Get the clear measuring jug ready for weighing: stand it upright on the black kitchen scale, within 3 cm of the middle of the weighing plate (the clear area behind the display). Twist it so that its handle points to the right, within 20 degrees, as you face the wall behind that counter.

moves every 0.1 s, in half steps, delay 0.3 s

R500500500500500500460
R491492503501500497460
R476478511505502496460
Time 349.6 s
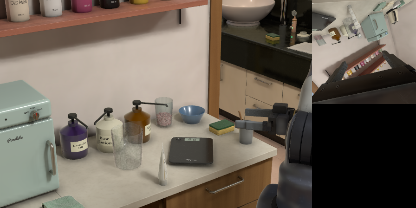C522 R551643576408507537462489408110e605555552

R458466519512506485462
R446462527519510470500
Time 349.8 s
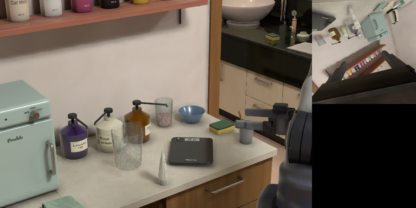C522 R551642576408508537462490408100e603554552

R435464531522512454500
R431472533519510445500
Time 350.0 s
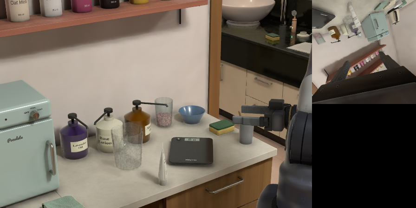C522 R547639578409510540460495409082e597549548

R433478532513506440500
R435482531509504440500
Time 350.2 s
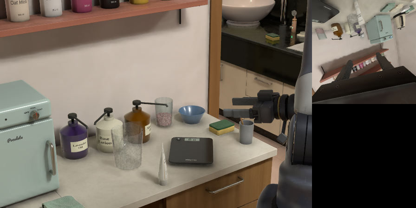C522 R539635582413522545456510411064e586541537

R438488528505500443500
R443494524502498446500
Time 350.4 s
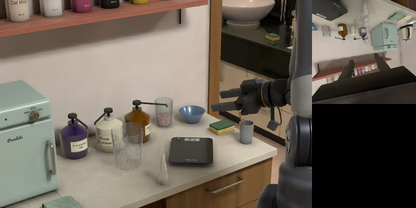C522 R532633585421537548458524412062e578535523

R451496524501498455500
R462496518501498466500
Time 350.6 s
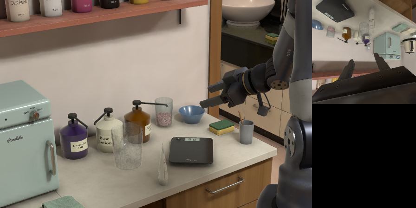C522 R525631588431552549465535413062e575532512

R471500514500496475500
R475500513499496479500
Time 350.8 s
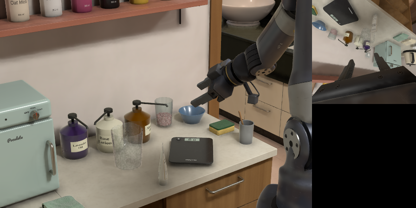C522 R519631591440564549472541413062e573532509

R478502510497496480500
R475502509497496480500
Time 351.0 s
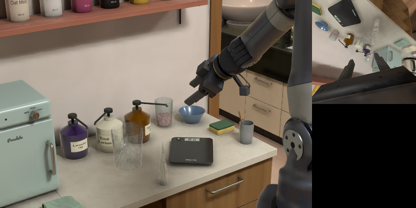C522 R516631592446569548478544413062e572532509

R470504512499494479500
R463506515502492476500
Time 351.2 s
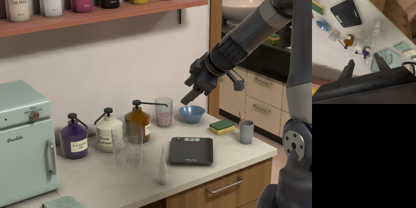C522 R513631594451573547482545412062e571532511

R452510521505490473500
R440514528511488471500
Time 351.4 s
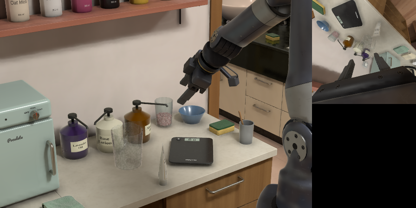C522 R510631595456577546488545412062e568533513

R430520535516484467500
R423528540520480459500
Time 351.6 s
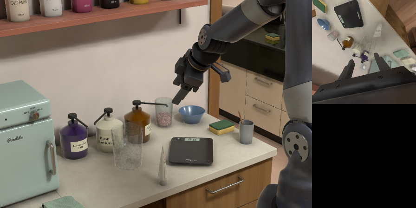C522 R505632597462580546496548412062e564534516

R425538539521480452500
R427548540519480447500
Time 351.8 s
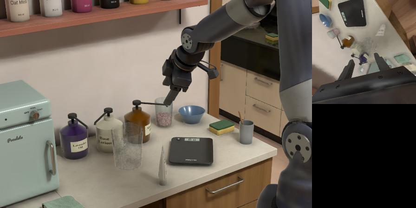C522 R497634601470582549507553415062e557536521

R436560542513478440500
R447570538505478435500
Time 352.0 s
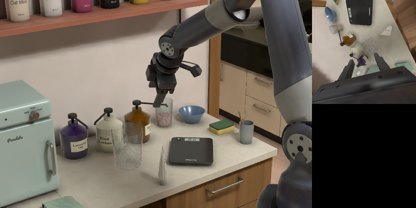C522 R488638605481583553523556421062e548541526

R463576532493480432500
R478580527486482435500
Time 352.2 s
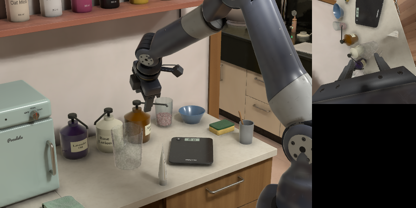C522 R481645610495582556542553426062e536549532

R492574520481484445500
R500564513480488460500
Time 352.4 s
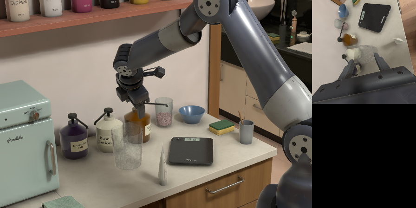C522 R476653614512582555559538429062e525560538

R505548509486494477500
R508534506492496490500
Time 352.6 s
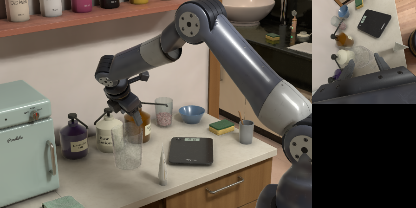C522 R475662616527582550570519431062e517572542

R506516504
R503506501500500500500
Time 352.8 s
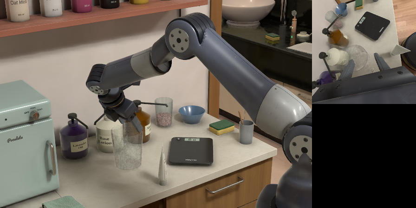C522 R475668617534582546573508432062e513580545

hold
hold
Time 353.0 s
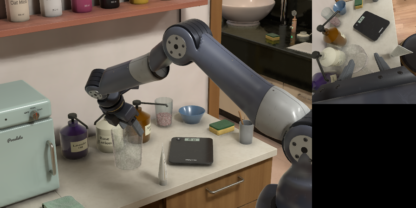C522 R475670618535582545574506433062e513581546

hold
hold
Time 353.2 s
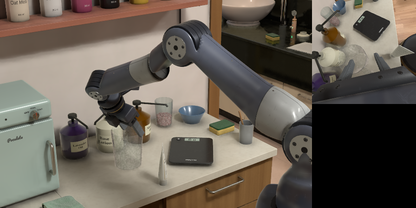C522 R475670618535582546574506433062e513582546

hold
R504496499
hold
R502496499
hold
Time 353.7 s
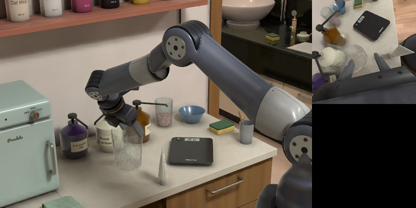C522 R475670618535582546574506433062e513581546

hold
R510514505
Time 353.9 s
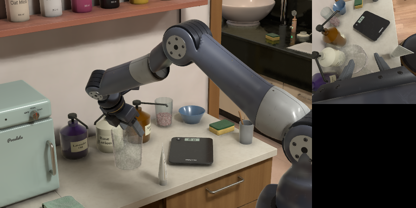C522 R476670618535582546574506433062e513581546

R519530510
R522540515
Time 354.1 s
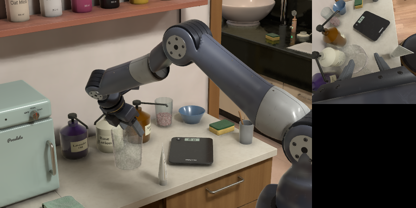C522 R476670618535582546574506433062e513581546

R519542517501500502460
R518540515501500502460
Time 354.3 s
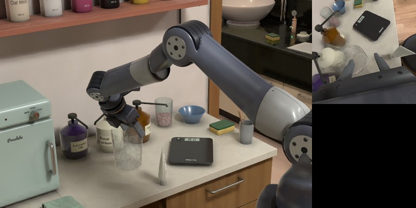C522 R477673619535582546574506433062e513583547

R512528511502500499460
R506514504502500499460
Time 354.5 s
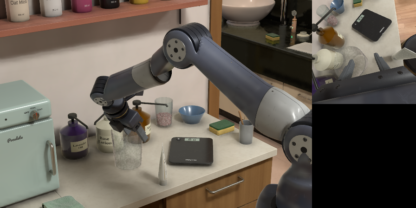C522 R479678621535582546574506433059e513585549

R503502501500500500460
hold
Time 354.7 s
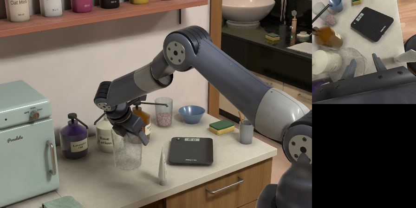C522 R480682623535582546574506433041e513587551

hold
hold
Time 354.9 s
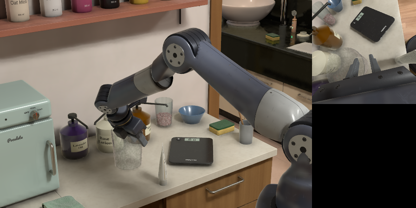C522 R480682623535582546574506433023e513587551

hold
R501482497
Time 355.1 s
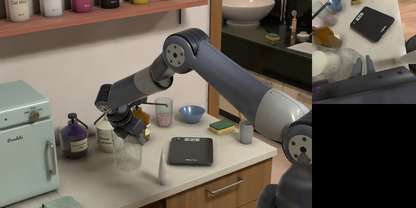C522 R481682623535582546574506433008e513588551

R502462499500498500500
R508442504501492502500
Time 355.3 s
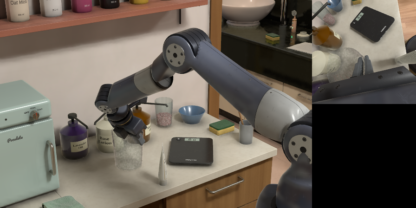C522 R481682623535582546574506433007e513587551

R517436511501484502500
R529444522500468500500
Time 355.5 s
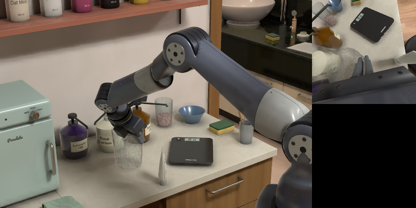C522 R481677623534582546575506434007e514585550

R540460528500452500500
R548476534501444502500
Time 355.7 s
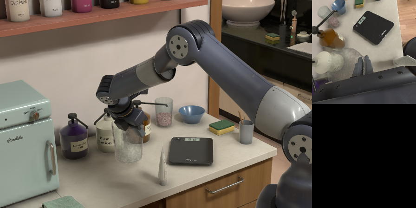C522 R482672624532582548578506438007e517579549

R552488535501444502500
R551494537502444499500
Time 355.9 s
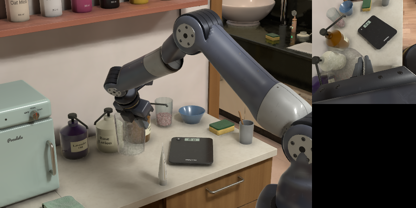C522 R486668627523582553588506453007e523572549

R549496536502444499500
R544498533501448502500
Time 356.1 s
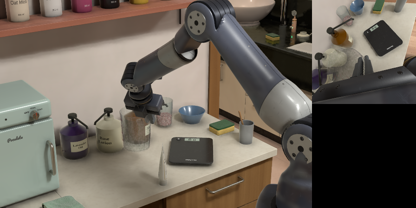C522 R492666631510582557596506473007e529566550

R537498527499456503500
R529496522500462500500
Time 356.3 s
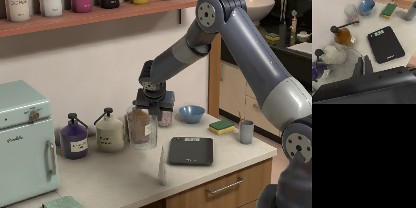C522 R497666635498581558600506494007e536563552

R524496519502468499500
R520498516500474500500
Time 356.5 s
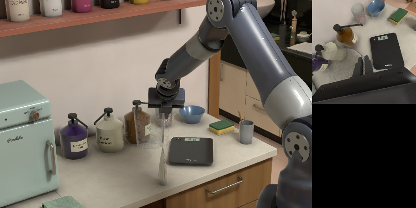C522 R501666639488582556599507511007e541561554

R520498514500474500500
R517498511500474500500
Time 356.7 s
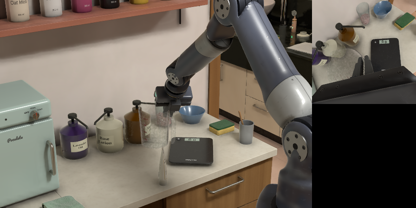C522 R504666641481581555597507524007e544561555

R517498511500474500500
R517498513500474500500
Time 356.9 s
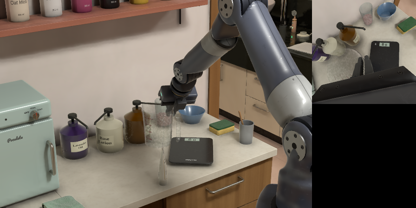C522 R506666643476582553594507533007e547561557

R520498514501470502500
R523498517501462502500
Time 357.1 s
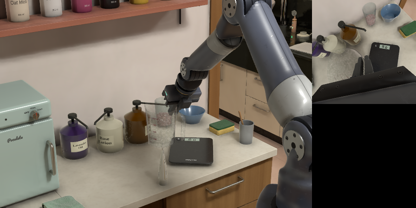C522 R508666644471582550591506542007e550561559

R526498520501456502500
R527500522503450501500
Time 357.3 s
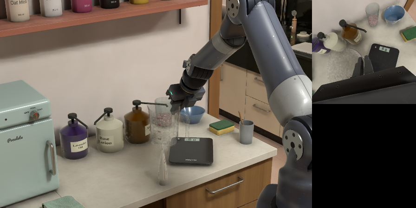C522 R510666646466582547586507551007e552562561

R529504522503444501500
R527508518500442500500
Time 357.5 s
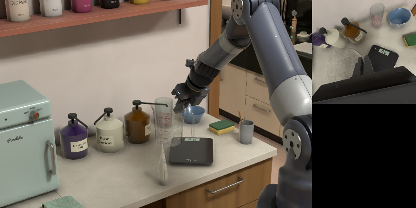C522 R513666648459582540576507564007e556564564

R525514517500442500500
R515518512503444501500
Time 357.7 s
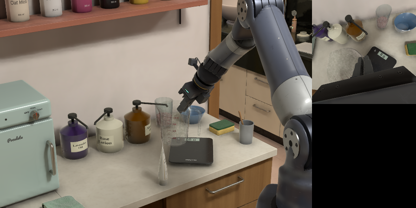C522 R516667651451581532561507579007e560568568

R506518504501448502500
R502514499500456500500
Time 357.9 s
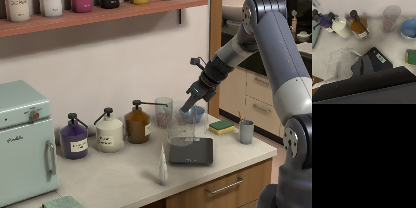C522 R519669653445581519542507590007e563574573

R499508498500466500500
R495504498500476500500
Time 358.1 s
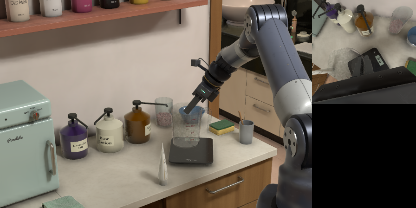C522 R519671654442581508523506597007e564581577

R497502497500484500500
R497500497
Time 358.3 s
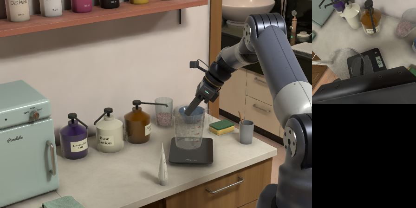C522 R519672654442581500510506599007e565587580

hold
hold
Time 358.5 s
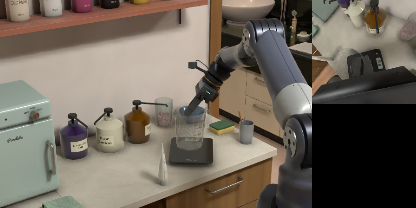C522 R519673654442581496503506600007e564589581

hold
hold
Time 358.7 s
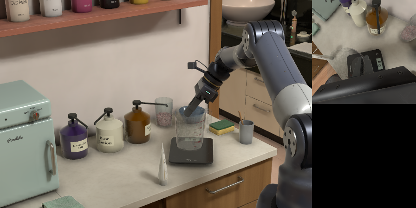C522 R519673654442581496502506600007e564590581

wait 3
R499506496
R499516496499500498500
R499520496
R501516497
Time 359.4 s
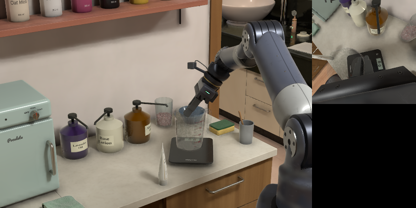C522 R519673654442581496503506600007e564590581

R501512497
R501506497
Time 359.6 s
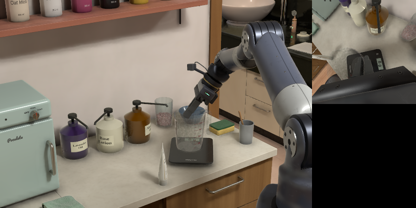C522 R518676654443582496503506600007e564591581

hold
hold
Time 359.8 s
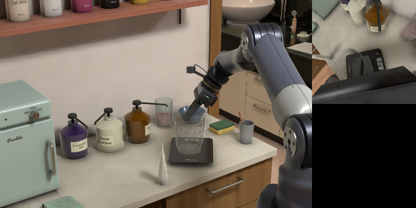C522 R518678654442582496503507600007e564592582

hold
hold
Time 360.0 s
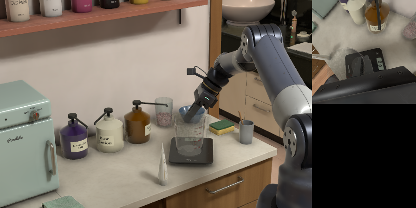C522 R518678654442582496503506600007e564592582

R499500498500500500519
hold
R501498497
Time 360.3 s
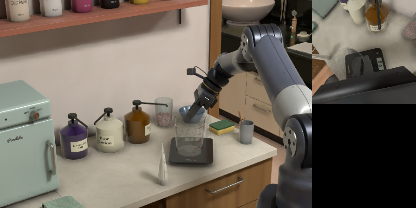C522 R518678654443582496503506600007e564592582

hold
hold
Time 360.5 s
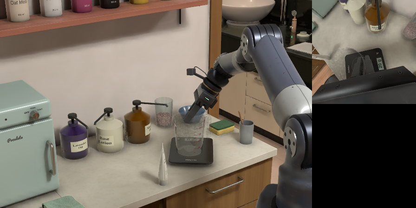C522 R518678654442582496503506600019e564593582

hold
R504490499500500500524
